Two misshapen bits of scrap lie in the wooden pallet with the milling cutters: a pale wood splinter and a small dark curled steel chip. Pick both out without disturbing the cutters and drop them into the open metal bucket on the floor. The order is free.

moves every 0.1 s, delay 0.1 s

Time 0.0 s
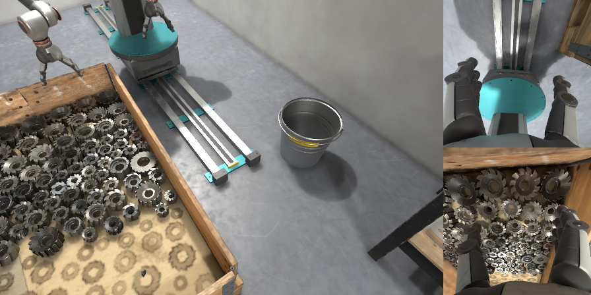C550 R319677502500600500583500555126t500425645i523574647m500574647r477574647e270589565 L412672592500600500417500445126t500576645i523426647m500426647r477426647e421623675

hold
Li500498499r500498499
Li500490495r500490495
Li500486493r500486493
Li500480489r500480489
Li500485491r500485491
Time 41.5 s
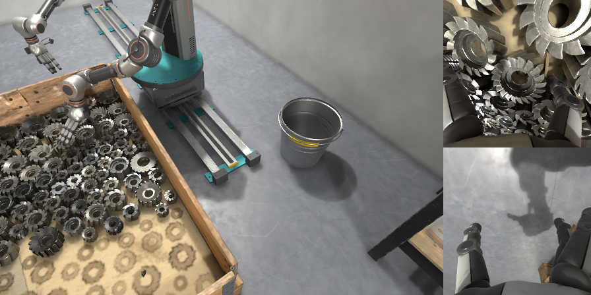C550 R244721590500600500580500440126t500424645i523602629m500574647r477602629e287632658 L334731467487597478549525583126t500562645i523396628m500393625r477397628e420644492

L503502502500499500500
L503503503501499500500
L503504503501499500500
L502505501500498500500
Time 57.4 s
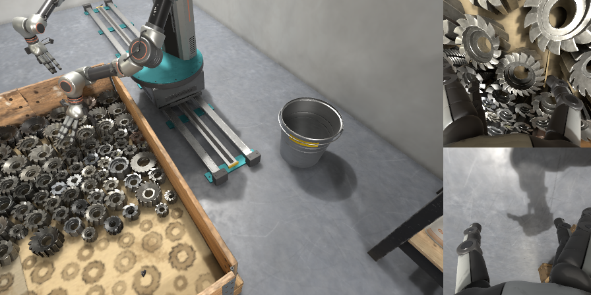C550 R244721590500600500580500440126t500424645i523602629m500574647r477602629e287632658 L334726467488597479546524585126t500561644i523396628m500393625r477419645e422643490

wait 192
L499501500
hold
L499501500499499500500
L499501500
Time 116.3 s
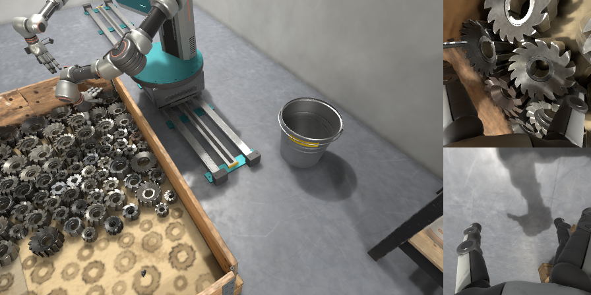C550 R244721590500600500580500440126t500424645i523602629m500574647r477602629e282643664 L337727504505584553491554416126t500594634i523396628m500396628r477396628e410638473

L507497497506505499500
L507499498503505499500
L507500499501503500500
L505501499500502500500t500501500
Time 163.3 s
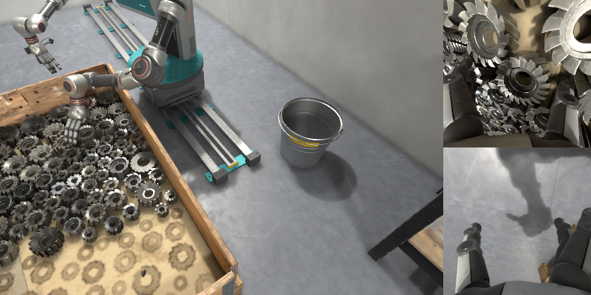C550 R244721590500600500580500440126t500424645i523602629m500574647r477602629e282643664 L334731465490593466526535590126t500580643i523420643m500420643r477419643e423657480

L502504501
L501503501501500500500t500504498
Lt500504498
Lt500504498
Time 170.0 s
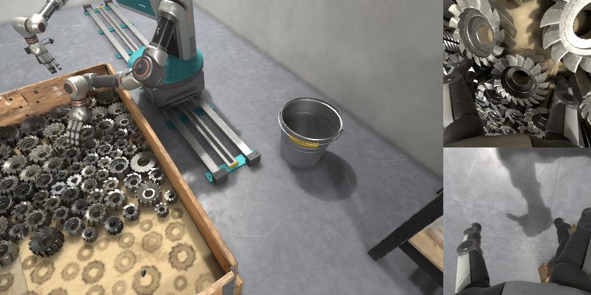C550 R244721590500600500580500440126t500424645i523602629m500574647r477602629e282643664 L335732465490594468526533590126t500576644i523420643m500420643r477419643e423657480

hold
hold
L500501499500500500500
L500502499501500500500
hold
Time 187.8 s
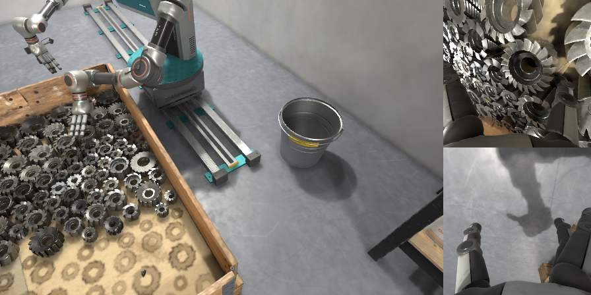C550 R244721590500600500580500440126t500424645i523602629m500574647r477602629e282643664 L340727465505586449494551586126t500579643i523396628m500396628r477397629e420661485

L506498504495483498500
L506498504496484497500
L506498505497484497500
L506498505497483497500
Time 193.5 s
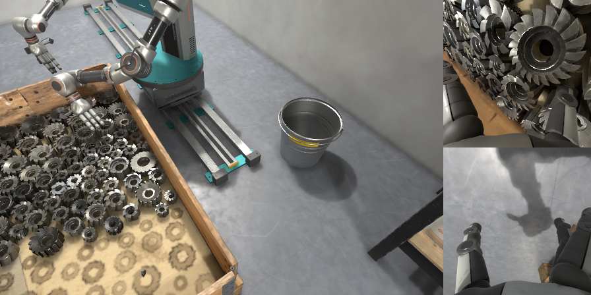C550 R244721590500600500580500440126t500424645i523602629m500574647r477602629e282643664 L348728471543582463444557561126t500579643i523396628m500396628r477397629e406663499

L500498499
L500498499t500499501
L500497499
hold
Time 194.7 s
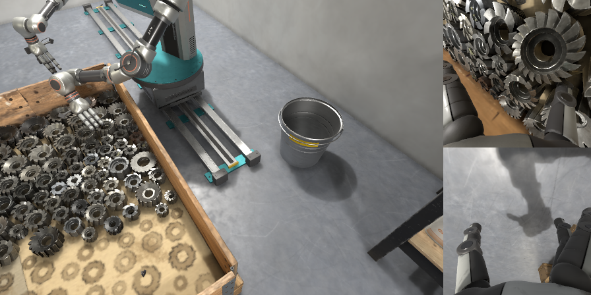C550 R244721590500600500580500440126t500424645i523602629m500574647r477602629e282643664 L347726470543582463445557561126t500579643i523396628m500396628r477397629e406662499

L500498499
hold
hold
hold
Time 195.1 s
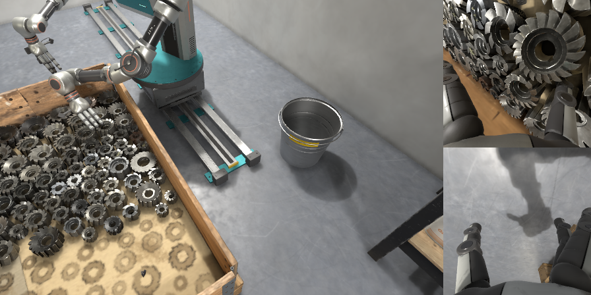C550 R244721590500600500580500440126t500424645i523602629m500574647r477602629e282643664 L347725470543582463445557561126t500579643i523396628m500396628r477397629e406662499

L500499499
hold
L499499499
hold
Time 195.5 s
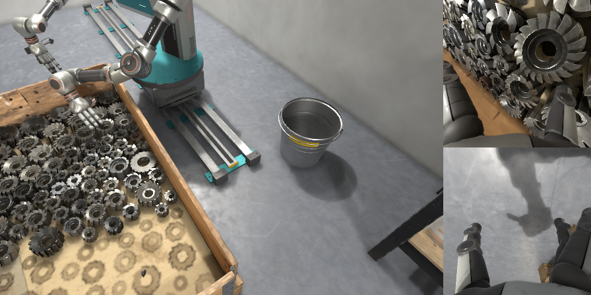C550 R244721590500600500580500440126t500424645i523602629m500574647r477602629e282643664 L347725470543582462445557561126t500578644i523396628m500396628r477397629e406662498

hold
hold
L502500505498494499500
L504499510497489498500e491498508
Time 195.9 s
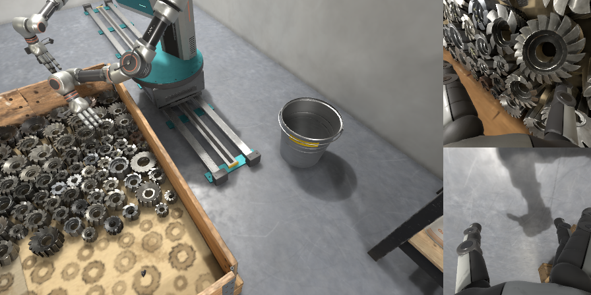C550 R244721590500600500580500440126t500424645i523602629m500574647r477602629e282643664 L347725470544582463444557559126t500578644i523396628m500396628r477397629e406662499

L504500511497487498500e490498509
L504501510497486498500e489498510
L504501509497487497500
L503501508497488498500
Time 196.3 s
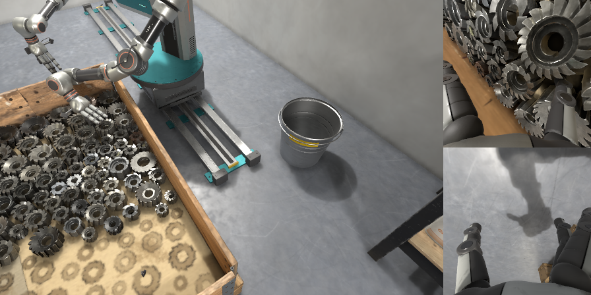C550 R244721590500600500580500440126t500424645i523602629m500574647r477602629e282643664 L350725475555578469435563542126t500578644i523396628m500396628r477397629e400661504

L502501506498490498500
L501502504499494498500
L500502502499497499500
L499502501
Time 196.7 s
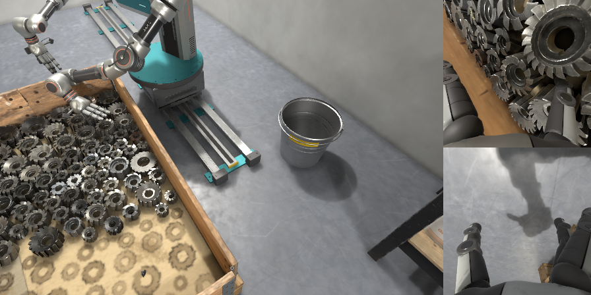C550 R244721590500600500580500440126t500424645i523602629m500574647r477602629e282643664 L350725477559576474432565534126t500578644i523396628m500396628r477397629e397660507

hold
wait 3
L501501500
hold
hold
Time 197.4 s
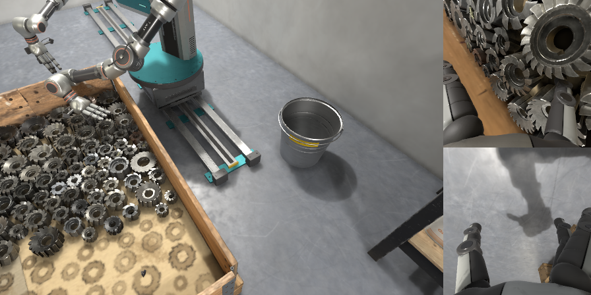C550 R244721590500600500580500440126t500424645i523602629m500574647r477602629e282643664 L350726477559576474432565534126t500578644i523396628m500396628r477397629e397660507

L500500499
L500500498
hold
L499500499
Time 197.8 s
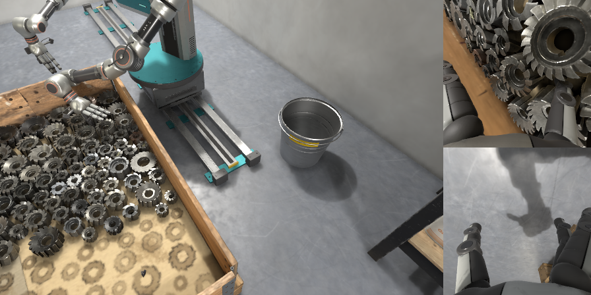C550 R244721590500600500580500440126t500424645i523602629m500574647r477602629e282643664 L350726477559576474432565534126t500578644i523396628m500396628r477397629e397660507

Lt500499500
L500500499
hold
hold
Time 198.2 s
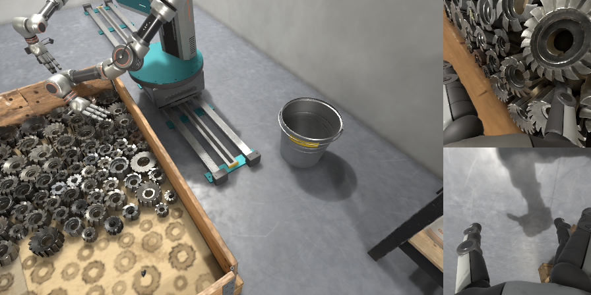C550 R244721590500600500580500440126t500424645i523602629m500574647r477602629e282643664 L350726477559576474432565534126t500577644i523396628m500396628r477397629e396659507

hold
hold
hold
L500500499
hold
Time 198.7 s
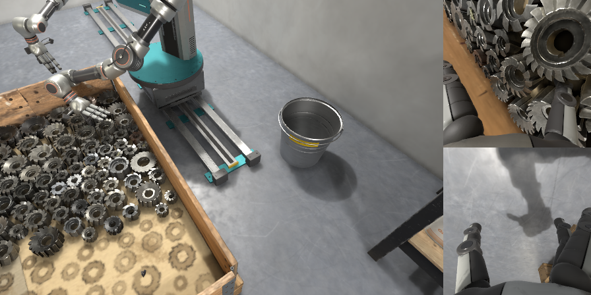C550 R244721590500600500580500440126t500424645i523602629m500574647r477602629e282643664 L350726476559576474432565534126t500577644i523396628m500396628r477397629e396659507

hold
L500499500
L500498500
L500497499
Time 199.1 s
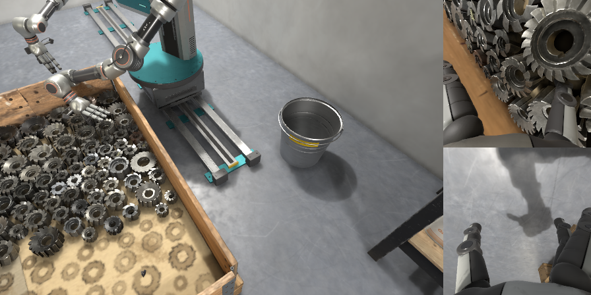C550 R244721590500600500580500440126t500424645i523602629m500574647r477602629e282643664 L350726476559576474432565534126t500577644i523396628m500396628r477397629e396659507

L500497499
hold
Lt500499501
hold
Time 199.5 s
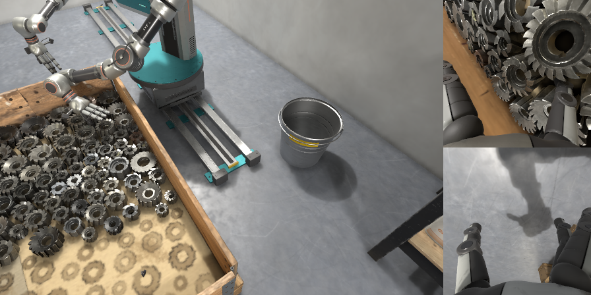C550 R244721590500600500580500440126t500424645i523602629m500574647r477602629e282643664 L350725476559576474432565534126t500577644i523396628m500396628r477397629e397659507

hold
hold
L499499499
L499498499
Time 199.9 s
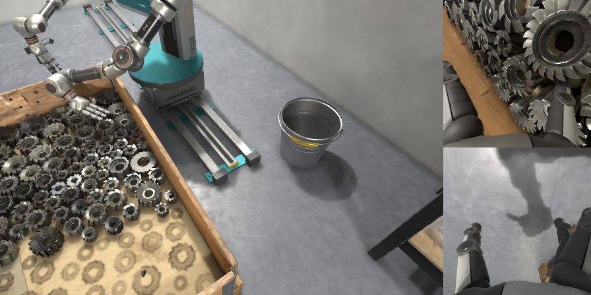C550 R244721590500600500580500440126t500424645i523602629m500574647r477602629e282643664 L350725476560576474432565534126t500577644i523396628m500396628r477397629e397659507

hold
L500499499
hold
hold
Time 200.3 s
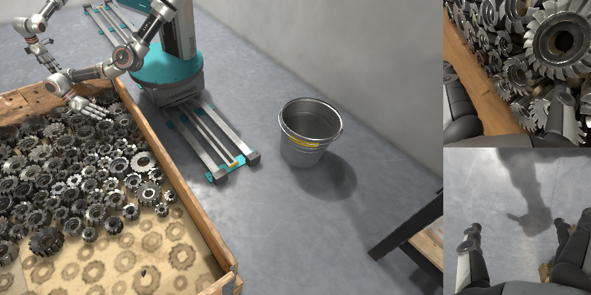C550 R244721590500600500580500440126t500424645i523602629m500574647r477602629e282643664 L350724476559576474432565535126t500577644i523396628m500396628r477397629e397659506

hold
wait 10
L500500499
L500499499
hold
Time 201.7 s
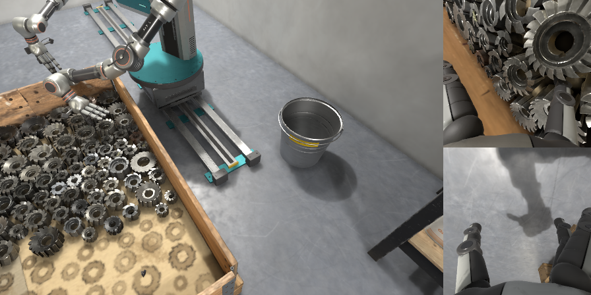C550 R244721590500600500580500440126t500424645i523602629m500574647r477602629e282643664 L350724476559576474432565535126t500577644i523396628m500396628r477397629e397659506

hold
L500500499
hold
hold
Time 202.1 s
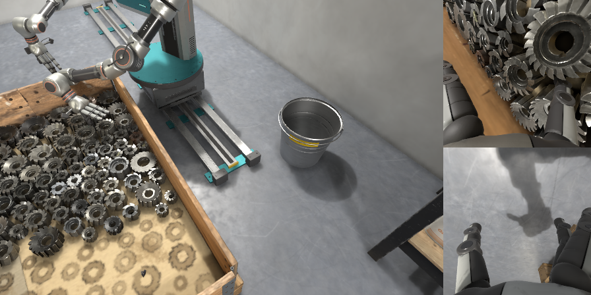C550 R244721590500600500580500440126t500424645i523602629m500574647r477602629e282643664 L350724476559576474432565535126t500577644i523396628m500396628r477397629e397659506

hold
hold
hold
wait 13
L501501498500499503500e508501490
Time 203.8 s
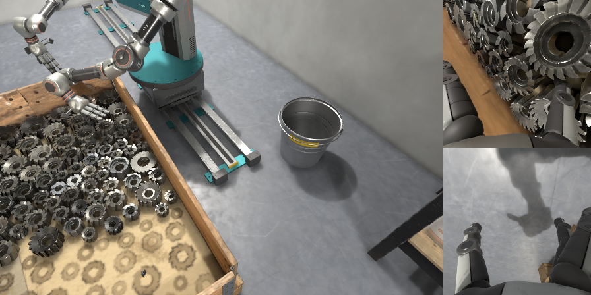C550 R244721590500600500580500440126t500424645i523602629m500574647r477602629e282643664 L350724476559576474432565535126t500577644i523396628m500396628r477397629e397659506

L503502497501499505500e514503484
L503501498502499504500
hold
L499500501500500500500
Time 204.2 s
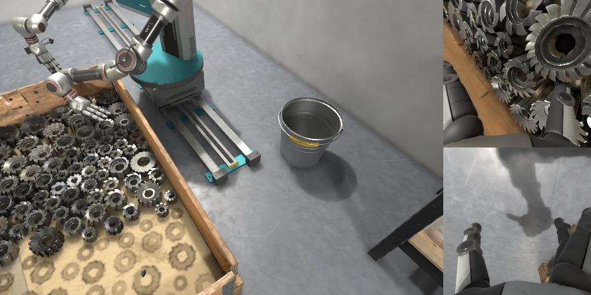C550 R244721590500600500580500440126t500424645i523602629m500574647r477602629e282643664 L351724475555580476428560535126t500577645i523396628m500396628r477397629e401660501

hold
L500501500
L502503501502500503500
L504505502504500507500
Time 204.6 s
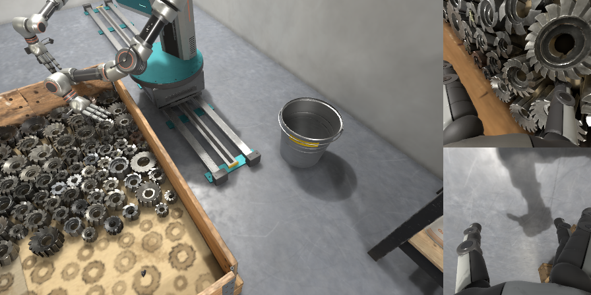C550 R244721590500600500580500440126t500424645i523602629m500574647r477602629e282643664 L351724475555580475429561535126t500577645i523396628m500396628r477397629e401660502

L505507501504500508500
L505509500504500508500
L503508499504499507500
L503506499503499505500
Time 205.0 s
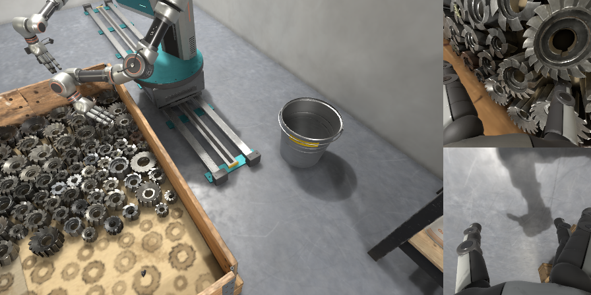C550 R244721590500600500580500440126t500424645i523602629m500574647r477602629e282643664 L352727476546587480422550538126t500577645i523396628m500396628r477397629e409664499

L501504500
L501503500
hold
hold
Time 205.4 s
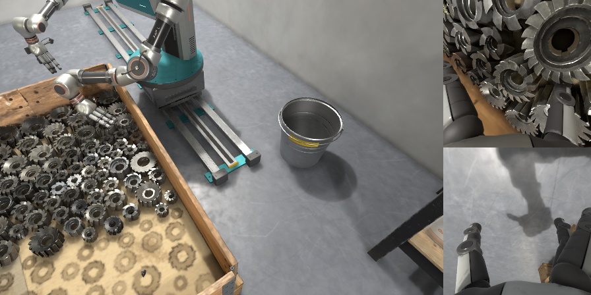C550 R244721590500600500580500440126t500424645i523602629m500574647r477602629e282643664 L353730476542589483420545539126t500577645i523396628m500396628r477397629e412666498

hold
hold
L500501500
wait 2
L500500499
hold
L499500499
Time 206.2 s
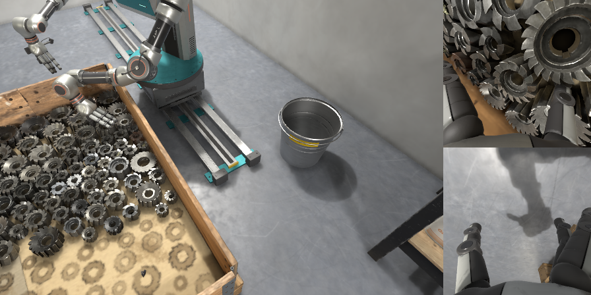C550 R244721590500600500580500440126t500424645i523602629m500574647r477602629e282643664 L353730476542589483420545539126t500577645i523396628m500396628r477397629e412666498

L499500499t500499500
L500500499
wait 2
Lt500499501
hold
L500500499
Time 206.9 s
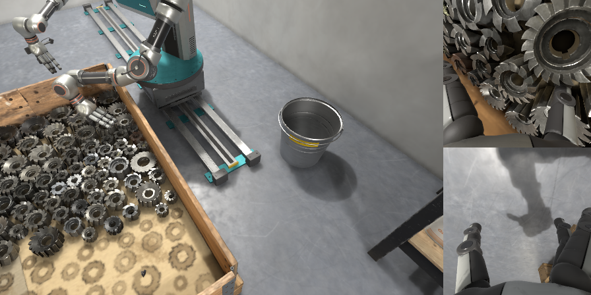C550 R244721590500600500580500440126t500424645i523602629m500574647r477602629e282643664 L353730475542589483420545539126t500576645i523396628m500396628r477397629e412666498

hold
hold
L497497501496500495500
L495494502493500491500
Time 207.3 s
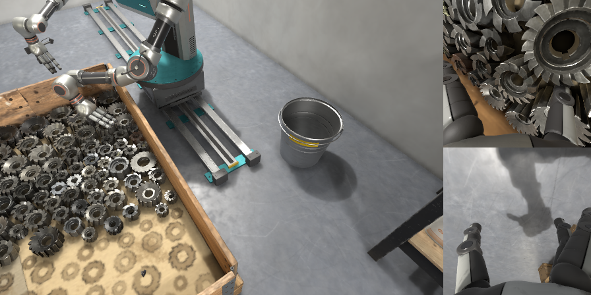C550 R244721590500600500580500440126t500424645i523602629m500574647r477602629e282643664 L353730475543589482420546539126t500576645i523396628m500396628r477397629e411666498

L497495502495500493500
hold
hold
hold
L497498502496500495500
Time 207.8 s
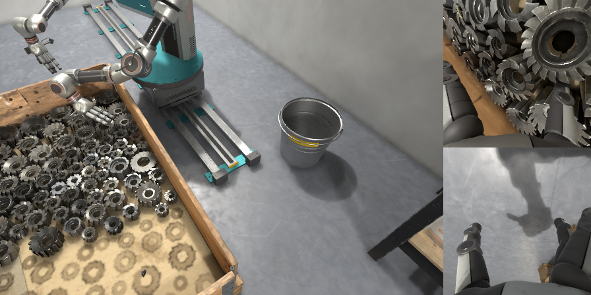C550 R244721590500600500580500440126t500424645i523602629m500574647r477602629e282643664 L352728476550584477425555537126t500576645i523396628m500396628r477397629e405663501

L495495503492500490500
L496495502494499493500
hold
hold
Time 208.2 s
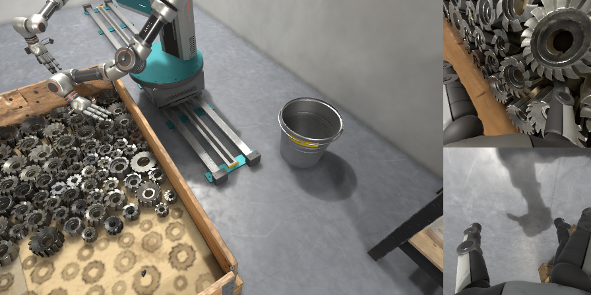C550 R244721590500600500580500440126t500424645i523602629m500574647r477602629e282643664 L350726477557577472430564532126t500576645i523396628m500396628r477397629e399660505

L500500499499500500500
hold
hold
L502501499501499503500e508501492
